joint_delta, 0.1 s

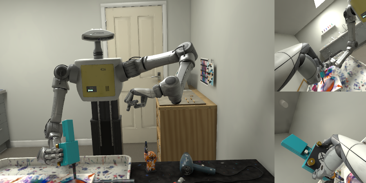R joints 20 10 -23 74 -13 25 116, 709 -44 1012, 25 95 21, 91 -30 28, 86, tips 10 1 134, 26 104 137, 7 102 136, -10 103 132. L joints 92 80 -119 101 14 55 58, 564 221 1150, 0 -57 -82, 0 82 -57, 0, tips 23 -48 86, 19 -52 135, 7 -47 80, -11 -43 71. Torso joints 796. Base. Camera 1649 283 1437, -98 -2 -18, -1 100 -4

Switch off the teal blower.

R502499501493515506514485t498557490i499478502m499480498r500491501 Lt500500500i500500500m500500500r500500501 B500500500
